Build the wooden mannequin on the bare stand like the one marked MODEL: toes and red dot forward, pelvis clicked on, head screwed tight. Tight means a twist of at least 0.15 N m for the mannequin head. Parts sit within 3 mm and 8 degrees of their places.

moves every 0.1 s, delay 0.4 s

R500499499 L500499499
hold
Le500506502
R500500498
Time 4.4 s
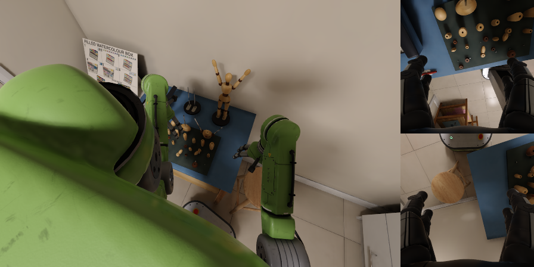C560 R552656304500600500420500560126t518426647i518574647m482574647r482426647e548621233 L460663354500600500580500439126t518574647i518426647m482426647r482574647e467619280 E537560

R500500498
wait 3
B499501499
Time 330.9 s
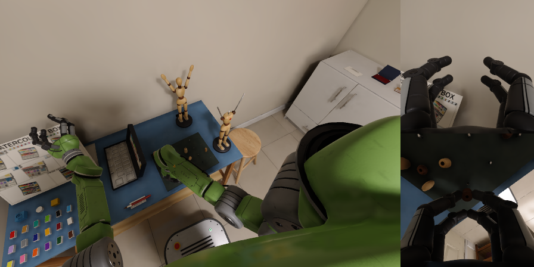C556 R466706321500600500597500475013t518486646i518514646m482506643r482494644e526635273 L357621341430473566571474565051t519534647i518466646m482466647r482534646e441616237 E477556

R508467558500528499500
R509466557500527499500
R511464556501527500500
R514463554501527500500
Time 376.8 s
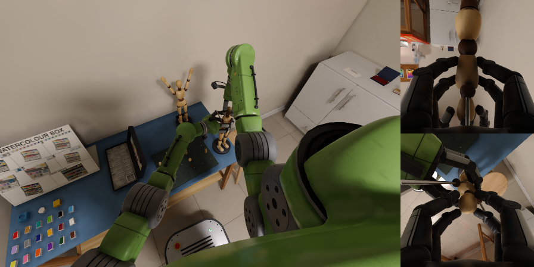C556 R532639376500600500512500599022t518481646i518519646m482519647r482481646e537600303 L532658377576535556441501580023t519520646i518480646m482478646r482521646e463617270 E477556

R499499498500437500500e500501502 Le500499501
R499499498500437500500e500503503
R500498498500437499500
R500499498500437499500e500499501
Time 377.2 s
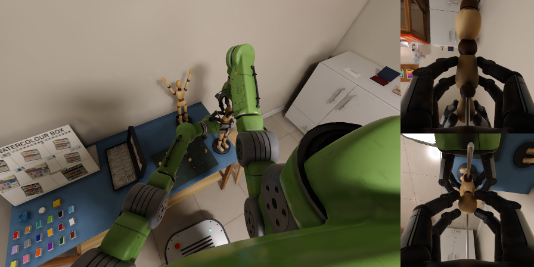C556 R532639376500600500431500572022t518481646i518519646m482519647r482481646e537597302 L532658377576535556441500580023t519520646i518480646m482478646r482521646e463617270 E477556

R499499498500438500500
R499500498500437500500e500501502 Le500501501
R499498499500437500500e500500501
R499499499500438500500e500501501
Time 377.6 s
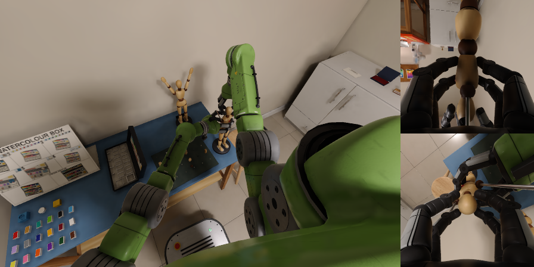C556 R532639376500600500400500491022t518481646i518519646m482519647r482480646e537597302 L532658377576535556441500580023t519520646i518480646m482478646r482521646e463616270 E477556

R499498498500437500500e500500501
R499499498500437500500e500501500
R499499498501437500500e500501501
R499499498501437500500e500501501
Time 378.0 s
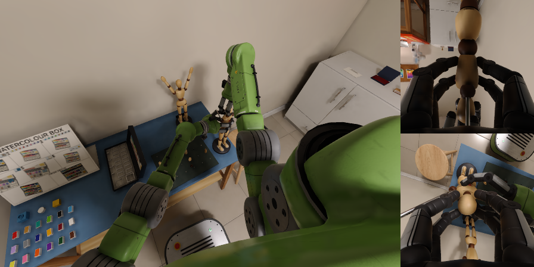C556 R532638376500600500444500417022t518481646i518519646m482519647r482480646e537596302 L532657377576535556441500580023t519520646i518480646m482478646r482521646e463616270 E477556

R500499498500438500500e500501501
R500498498500437500500e500500502
R499499499500437500500t500502500i500497500m500497500r500502500e500500501
R499499499500437500500t500505500i500495500m500495500r500504500e500500501
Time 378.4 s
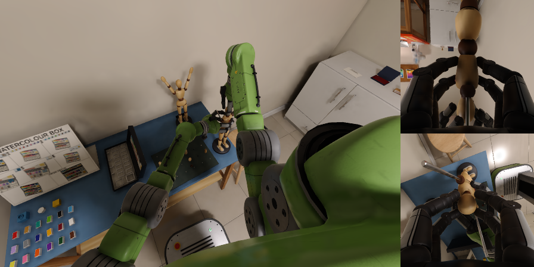C556 R532638376500600500530500404022t518481646i518519646m482519647r482480646e537596302 L532657377576535556441500580023t519520646i518480646m482478646r482521646e463616270 E477556

R499499498500442500500m500495500
R499499498500462500500t500505500i500495500m500495500r500504500
Rt500499500r500504500
Rt500502499i500497498m500496498r500503499
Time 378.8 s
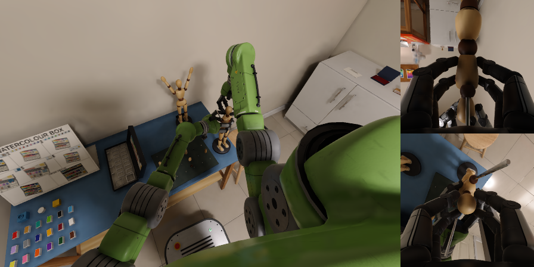C556 R532638377500600500593500463020t518482646i518518647m482518647r482481646e537596302 L532657377576535556441500580023t519520646i518480646m482478646r482521646e463616270 E477556

R500499498500504500500t500503498i500495497m500494497r500505498
R500499498500525500500i500496498m500495498r500504498
R499499498501548500500t500505499i500495499
R499498498501560500500r500504499
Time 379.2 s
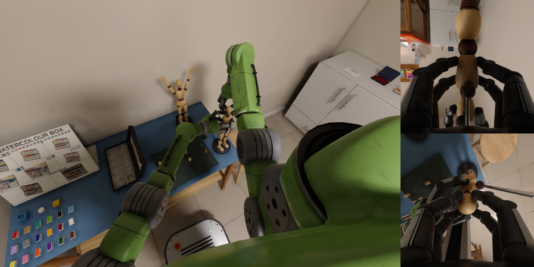C556 R532638377500600500600500507013t519485647i518514647m482514647r482485647e537594302 L532657377576535556441500580023t519520646i518480646m482478646r482521646e463616270 E477556

R499498498500562500500i500495499m500495499r500505499
R499499498500562500500t500505498i500493498m500494498r500506498e500505504
R500499499500563500500t499506498m500493498r500507498
R500499498500563500500e500501503
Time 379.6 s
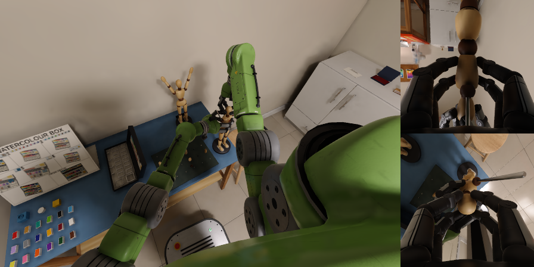C556 R532638376500600500593500463010t519487646i518513646m482512646r482486646e537596302 L532657377576535556441500580023t519519646i518480646m482478646r482521646e463616270 E477556

R500499498500563500500i500493497e500500503
R499499498500563500500m500493497e500498502
R499499498500563500500e500499503
R499498498500563500500e500500503
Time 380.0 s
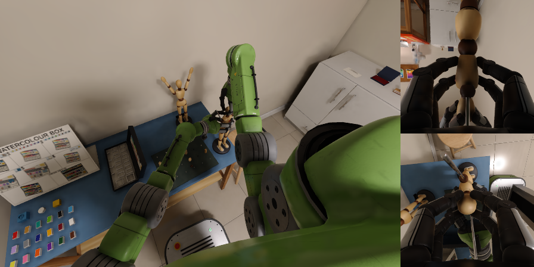C556 R532639376500600500530500405008t519488646i518512646m482512646r482487646e537600303 L532657377576535556441500580023t519519646i518480646m482478646r482521646e463616270 E477556

R499498498500563500500e500499503
R500499498500563500500e500499503
R500499498500563500500e500499503
R500499498500563500500e500500503
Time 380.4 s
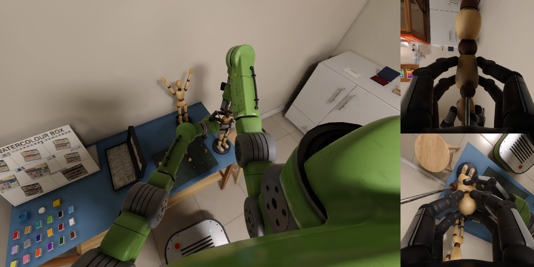C556 R532639376500600500445500416008t519488646i518512646m482512646r482487646e537600303 L532658377576535556441500581023t519519646i518480646m482478646r482521646e463616270 E477556

R499498498500563500500e500499503
R499498498500563500500e500499503
R499499498500563500500e500499503
R500499498500563500500e500500503
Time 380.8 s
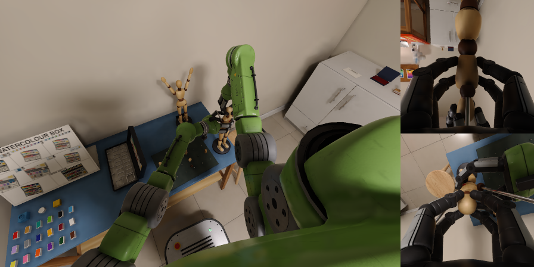C556 R532639376500600500400500491008t519488646i518512646m482512646r482487646e537601303 L532658377576535556441500581023t519519646i518480646m482478646r482521646e463616270 E477556

R500498498500562500500e500499502
R500498498500562500500e500499502
R499499498501563500500e500500502
R499499498501563500500e500502502
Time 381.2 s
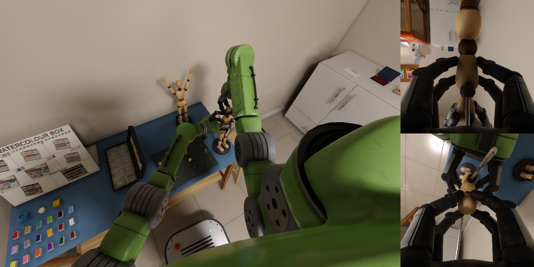C556 R532639376500600500430500572008t519488646i518512646m482512646r482488646e537601303 L532658377576535556441500580023t519519646i518480646m482478646r482521646e463616270 E477556

R499498498500563500500t500504498i500495498m500494498r500504498
R500498498500563500500t500501500i500498500m500498500r500501500
R500499498501559500500t500499500i500501500m500501500r500499500
R500498498501537500500t500499500i500501500r500499500
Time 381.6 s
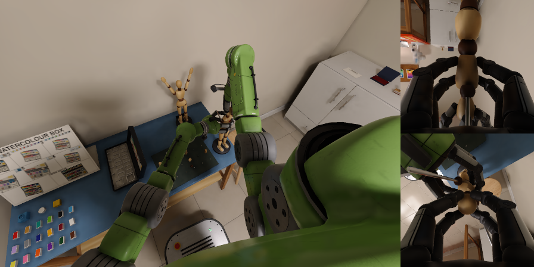C556 R532639376500600500512500599008t519488646i518512646m482512646r482488646e537600303 L532658377576535556441500580023t519519646i518480646m482478646r482521646e463616270 E477556

R499498498500515500500t500498500i500502500m500502500r500498500
Rt500498500i500503500m500503500r500497500
Rt499495500i500505500m500506500r500495500
Rt499494500i500506500r500494500
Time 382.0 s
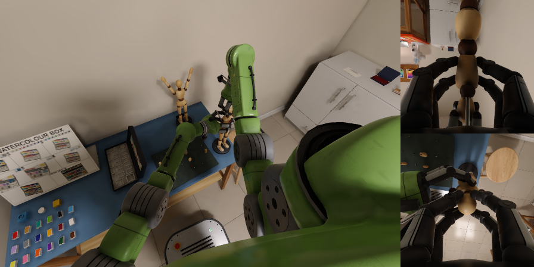C556 R532639376500600500582500557010t519487647i518513646m482513646r482487646e537603304 L532658377576535556441500580023t519519646i518480646m482478646r482521646e463616270 E477556

hold
Rt500498500i500502500r500499500
L499498498501497500500
Rt500501500i500499500 L499498497501494499500
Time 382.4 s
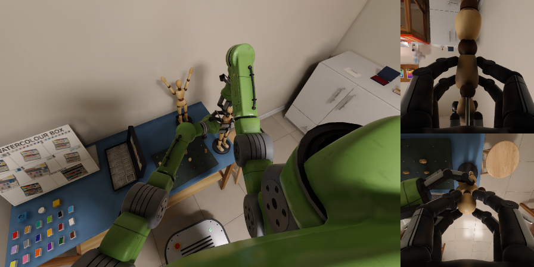C556 R532638376500600500585500553018t519483647i518517646m482517646r482483646e537603305 L532658377576535556441500580023t519520646i518480646m482478646r482521646e463616270 E477556

L499498497501495499500
hold
hold
hold
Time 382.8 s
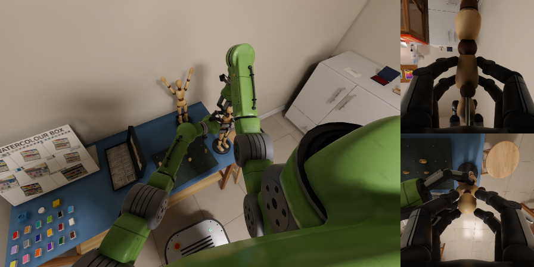C556 R532639376500600500585500553024t518480647i518520647m482519646r482480646e537603304 L532658377574535558439500579023t519519646i518480646m482478646r482521646e463616269 E477556

R499499498500476500500t500499500i500501500m500501500r500499500
R500499498500452500500
R500499498500440500500
R499499498500440500500e501487496 Le500502501
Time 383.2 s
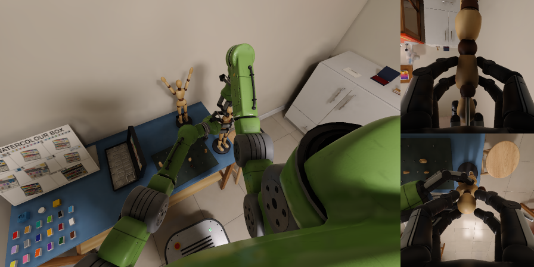C556 R532639376500600500585500553023t518481647i518519647m482519646r482481646e537603305 L532658377572535560436500577023t519519646i518480646m482478646r482521646e463616268 E477556

R499499498500440500500 L499498498
R499498498500439500500
R500499498500439500500
R500499499500439500500e500498500
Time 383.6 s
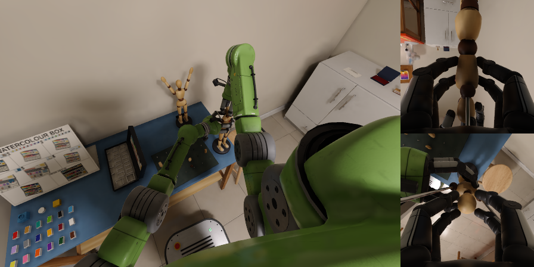C556 R532639376500600500536500593024t518480647i518520647m482520646r482480646e537601304 L532658377572535560436500577023t519520646i518480646m482478646r482521646e463616268 E477556

R500500499500439500500e500503502 Le501499501
R499499499500439500500
R499498498500439500500e500499501
R499499498500439500500e500501501
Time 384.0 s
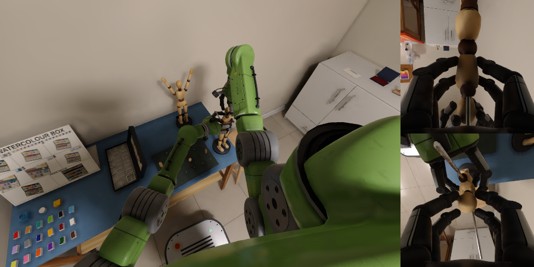C556 R532639376500600500452500588025t518480647i518520647m482520646r482480646e537597302 L532658377572534560436500577023t519520646i518480646m482478645r482521646e464618268 E477556

R500500498500440500500e500502502
R500498499500440500500e500500502
R500499498500440500500e500500501
R499499498500439500500e500500501
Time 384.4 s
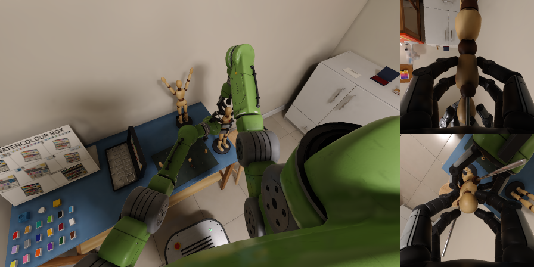C556 R532639376500600500402500520025t518480647i518520647m482520646r482480646e537596302 L532657377572534560436500577023t519520646i518480646m482478645r482521646e463617268 E477556

R499500498500439500500e500501501
R499499498500439500500e500500501
R500498499501439500500e500500501
R500499499501439500500e500501501
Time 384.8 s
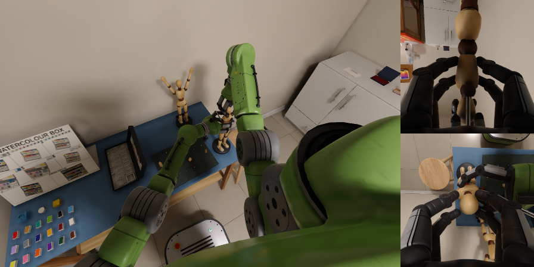C556 R532638376500600500421500439025t518480647i518521647m482520646r482480646e537596302 L532657377572534560436500577023t519520646i518480646m482478645r482521646e463617268 E477556

R500500498500439500500e500501501
R499499498500439500500e499500501
R499499498500439500500e499500501
R499499498501443500500t500503500i500497500m500497500r500502500
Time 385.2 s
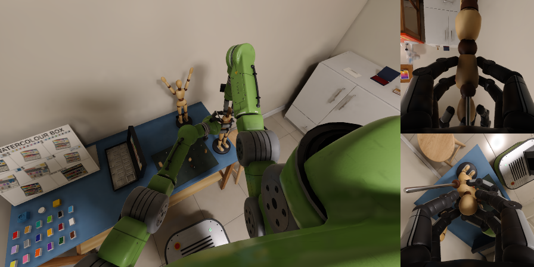C556 R532638377500600500495500400025t518480647i518521647m482520646r482480646e537596302 L532657377572534560436500577023t519520646i518480646m482478645r482521646e463617268 E477556

R500499499501463500500t500505500i500495500m500495500r500508500
Rt500505500i500495500r500504500 Lt499474488r501457473
Rt500505500i500495500m500495500r500501500
R499499498t500505500i500495500m500495500r500498500
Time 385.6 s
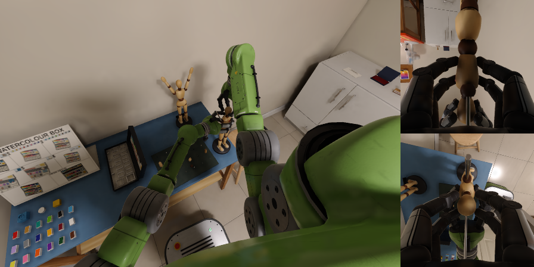C556 R532639376500600500573500432025t518480647i518520647m482520646r482480646e537596302 L532657377572534560436500577023t519520646i518480646m482478645r482521646e463617268 E477556

Rt500501499i500498499m500498499r500503499
Rt500504498i500493497m500493497r500510497
Rt500506497i500491496m500490496r500514496
Rt500508497i500490496m500488495r500513495
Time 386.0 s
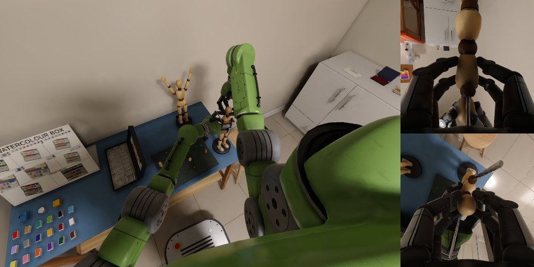C556 R532639377500600500586500450013t518486647i518515647m482516647r482482647e537595302 L532657377572534560436500577023t519520646i518480646m482478645r482521646e463617268 E477556

Rt500507497m500488495r500512496
hold
hold
Ri500492496r500511495
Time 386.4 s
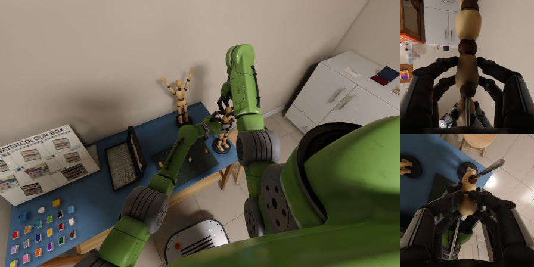C556 R532639376500600500586500449005t518489646i518509645m482513646r482486646e537595302 L532657377572534560436500577023t519520646i518480646m482478645r482521646e463617268 E477556

R500498499500504500500t500507497i500491496m500488495r500512495
R500499499500524500500
R500500498500545500500
R500500498500558499500t499508496i500489495m500486494r500514494
R500499498500560500500t499509496i500487494m500484493r500516493
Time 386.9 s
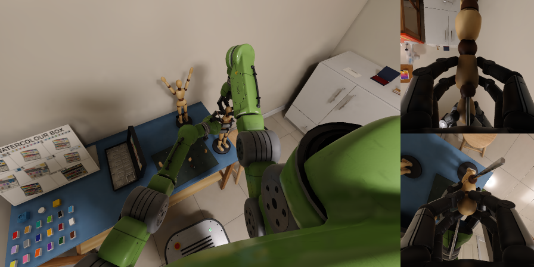C556 R532639376500600500586500449004t519489645i518509644m482512645r482486646e537595302 L532657377572534560436500577023t519520646i518480646m482478645r482521646e463617268 E477556

R500499499500560500500e500506505
R500499499500560500500e500500503
R500499499500561500500e500498502
R500499498500561500500e500499502
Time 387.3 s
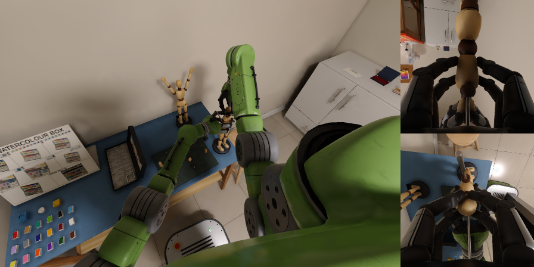C556 R532639376500600500549500413003t519490645i518509644m482512645r482487646e537599302 L532657377572534560436500577023t519520646i518480646m482478646r482521646e463617268 E477556

R500499498500560500500e500499503
R500499499500561500500e500499503
R500499499500561500500e500499503
R500499499500560500500e500500503
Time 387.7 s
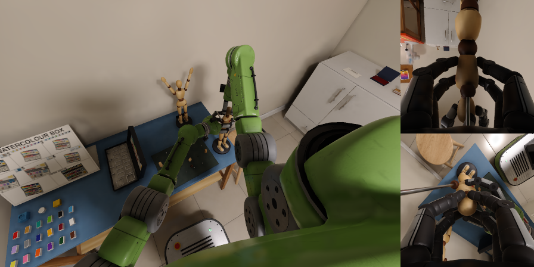C556 R532639376500600500465500406002t519490645i518508644m482512645r482488645e537601303 L532658377572535560436500577023t519520646i518480646m482478646r482521646e463617268 E477556

R500499498500560500500e500500503
R500499498500560500500m501485493r501513494e500499502
R500499498500561500500e500499502
R500499499500561500500e500499502
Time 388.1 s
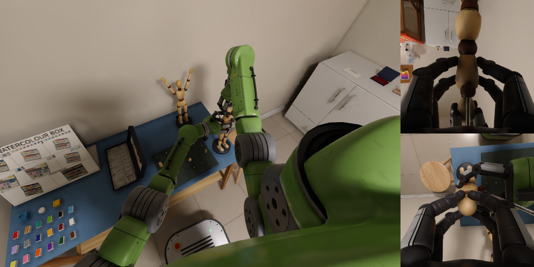C556 R532639376500600500406500465002t519490645i518508644m482512645r482488645e537601303 L532658377572535560436500577023t519520646i518480646m482478646r482521646e464617268 E477556

R500499499500560500500e500499502
R500499499500560500500e500499502
R500499498500561500500e500500502
R500499498500561500500e500500502
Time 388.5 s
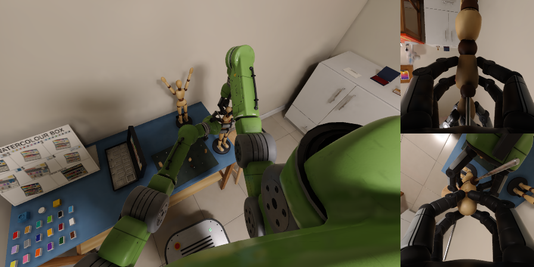C556 R532639376500600500412500548003t519490645i518508644m482512645r482489645e537601303 L532658377572535560436500577023t519520646i518480646m482478646r482521646e464617268 E477556

R500499499500561500500i501488494m501485494r501512495e500501502
R500499499500561500500m500485493r500515494
R501498499500561500500
R500498498500557500500
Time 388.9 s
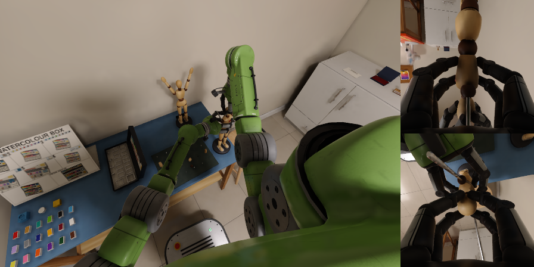C556 R532640376500600500479500598002t519490645i518508644m482511645r482489645e537600303 L532658377572535560436500577023t519520646i518480645m482478646r482521646e464617268 E477556

R500498498501537500500
R500498498501516500500
hold
hold
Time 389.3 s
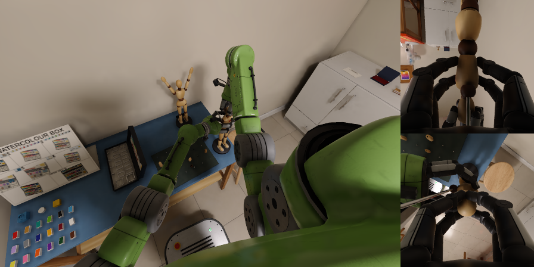C556 R532640376500600500561500580000t519491645i518504643m482511645r482489645e537603304 L532657377572535560437500577023t519520646i518480645m482478646r482521646e464617268 E477556

hold
R500498499500498499500t500506497i500495497m500487494r500512494
R500497498500496499500t500497500i500506501m500498498r500501498
Rt499487502i500518504m500510501r500489501
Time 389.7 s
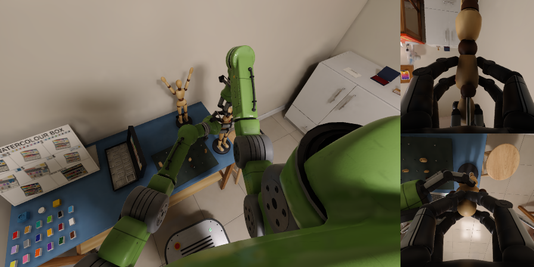C556 R532640376499600501583500556000t519491645i518504643m482512645r482489645e537605304 L532657377572535560437500577023t519520646i518480645m482478645r482521646e463617268 E477556

Rt499483502i500522504m500514502r500485502
Rt499485502i500524505m500515502r500485502
Ri500513502m500509501r500491501
Rt500498500i500504500m500503500r500497500
Ri500499500
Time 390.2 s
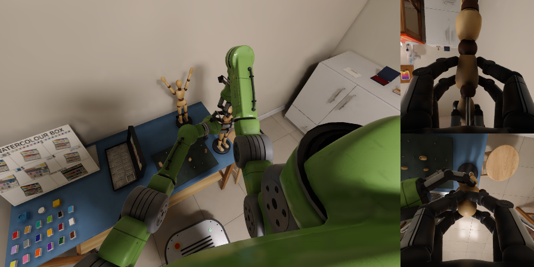C556 R532639376500600500581500559003t519488645i518506643m482514645r482486645e537605304 L532657377572535560437500577023t519520646i518480645m482478646r482521646e464617268 E477556

Rr500501500
hold
Ri500499500
hold
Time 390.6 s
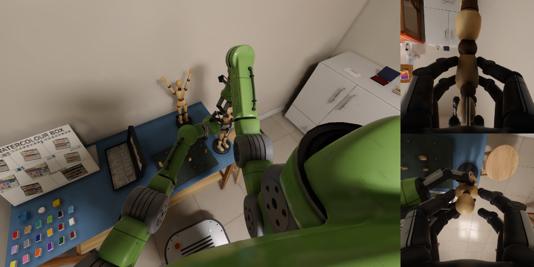C556 R532639376500600500581500559039t518473647i518528647m482527647r482473647e537604304 L532658377572534560436500577023t519520646i518480645m482478645r482521646e463617268 E477556

hold
L500499499
L500500499
L500501498
R500499499 L500502498
hold
L499503499
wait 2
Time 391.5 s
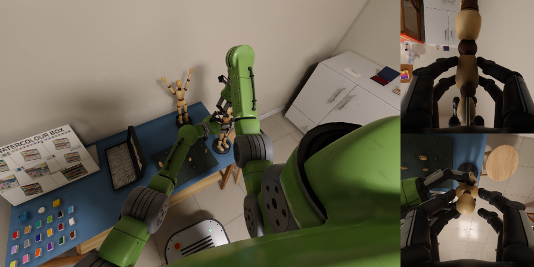C556 R532639376500600500581500559037t518474647i518526647m482527647r482474647e537604304 L532658377572534560436500577023t519520646i518480645m482478645r482521646e464617268 E477556

L498501497
L498499497
hold
hold
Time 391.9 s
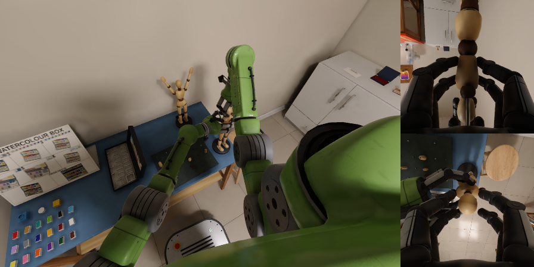C556 R532639377500600500581500559037t518474647i518526647m482527647r482474647e536604304 L532658377572534560436500577023t519520646i518480645m482478646r482521646e463617268 E477556

L499499498
hold
R499497498 Lt500480492i500531485m500533484r500465482
R499489498 Lt500493498i500512497m500512497r500487496
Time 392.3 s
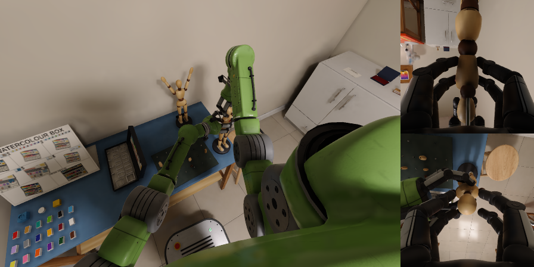C556 R532639376500600500581500559037t518474647i518526647m482527647r482474647e537604304 L532658377572535560436500577023t519520646i518480645m482478646r482521646e463617268 E477556

R499480498 Lt500501500i500500501m500500501r500500501
R499477498 Lt500501500i500499500m500499500r500501500
R499481498 Lt500502499i500499499m500499499r500501499
R499488499 Lt500502500i500499499m500499499r500501499
Lt500506500i500494500m500495500r500505500
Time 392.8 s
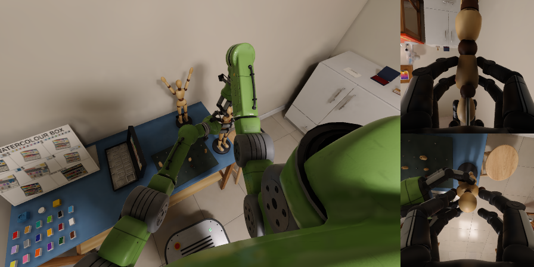C556 R532637376500600500581499559037t518474647i518526647m482527647r482474647e537603304 L532658377572535560436500577025t519520646i518480646m482477646r482522646e463617268 E477556

Lt500512500i500486500m500488500r500512500
Lt500511500m500488500r500512500
Li500491500m500493500r500508500
Lr500503500
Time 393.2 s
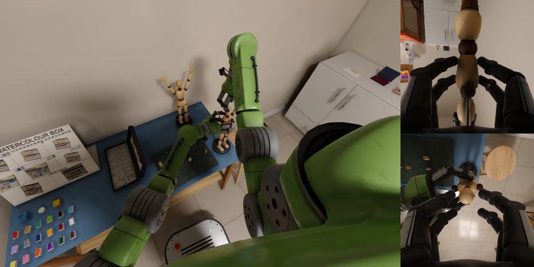C556 R532630377500600500581499559037t518474647i518526647m482527647r482474647e537596305 L532658377572534560436500577030t519523646i518477646m482475646r482525646e464617268 E477556

Lt500502501i500499501
L498498497t500501501
R500499498 L490494490
L480490483
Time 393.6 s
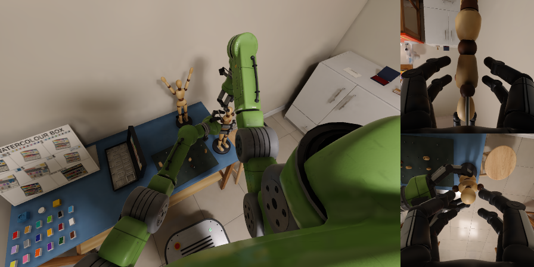C556 R532630377500600500581500559037t518474647i518526647m482527647r482474647e537596304 L532658377572534560436500577054t519535646i518464646m482464646r482536646e463617268 E477556

L471486476
R499498497500500500500 L465484472
L457487474500498500500
L450491479500496499500
L445495486500493499500
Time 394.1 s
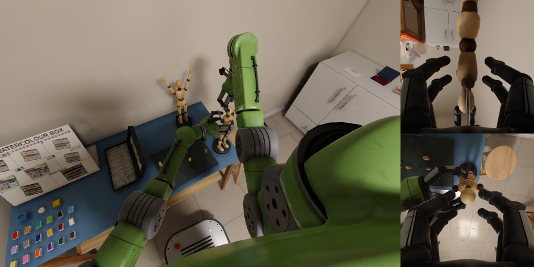C556 R532630376500600500581500559037t518474647i518526647m482527647r482474647e537596304 L528656373572534560436500577056t519536647i518464647m482464646r482536646e461618263 E477556

L443497490500490500500
L442498493500488500500
L442499494500488499500
L441499494501488500500
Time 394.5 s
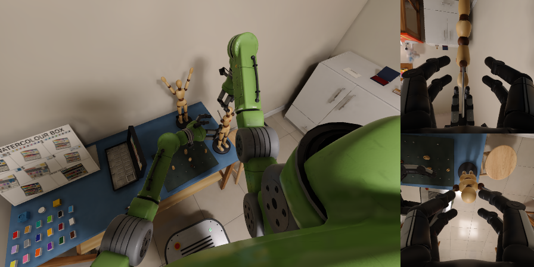C556 R532630376500600500581500559037t518474647i518526647m482527647r482474647e537595305 L512651364570534562434500575056t519536647i518464647m482464646r482536646e454620250 E477556

L441499495501488500500
L442498496500487500500
L441498497500487500500
L441498498500487500500
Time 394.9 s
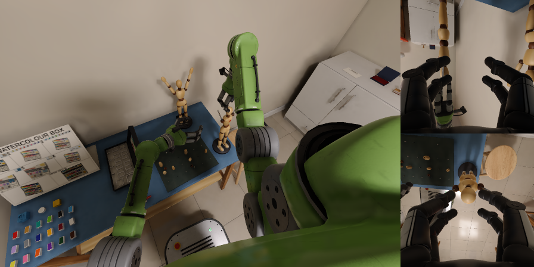C556 R532630377500600500581500559037t518474647i518526647m482527647r482474647e537596305 L488650361560534572423501564056t519536647i518464647m482464646r482536646e449622239 E477556

L442499498500487500500
L442498498500487500500
L441498498500487500500
L441497498500487500500
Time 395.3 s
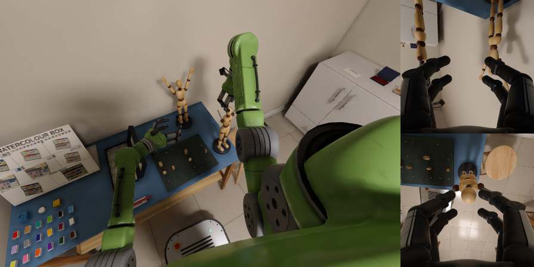C556 R532630377500600500581500559037t518474647i518526647m482527647r482474647e537596305 L464650360547534581413500550056t519536647i518464647m482464646r482536646e447623233 E477556

L442497498500487500500
L442497498500487500500
L442498498500487500500
L441497498500487501500
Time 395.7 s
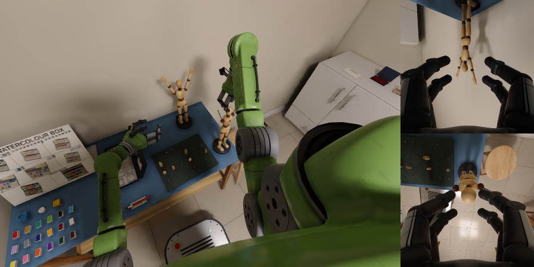C556 R532630377500600500581500559037t518474647i518526647m482527647r482474647e537596305 L440650360533534588406501535056t519536647i518464647m482464646r482536646e446623232 E477556

L441498498500487501500
L442498498500487500500
L442498498500487500500
L442498497500487500500
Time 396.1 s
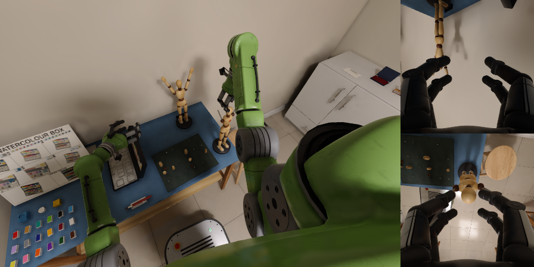C556 R532630377500600500581500559037t518474647i518526647m482527647r482474647e537596305 L416649359517534592402501518056t519536647i518464647m482464646r482536646e443623234 E477556

L442498497500487501500
L444500496500487501500
L447500496500488500500
L458500497500490500500
